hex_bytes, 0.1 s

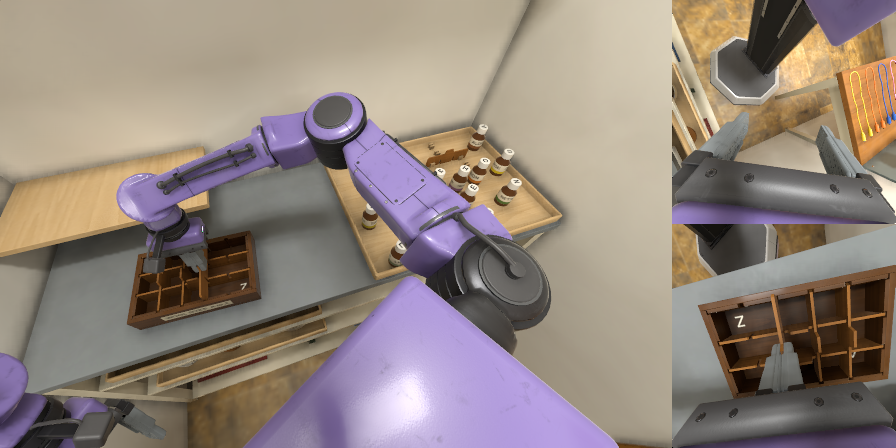R -310 551 273, 3 99 -10, -96 0 -26, 3. L -275 476 -75, 35 86 -37, -18 -32 -93, 94. Base. Head -44 55. Camera 641, 0 82 57, 100 0 0

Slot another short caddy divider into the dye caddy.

7F27FE82B7F180C7FFFFF800800800800800800000800800800800800
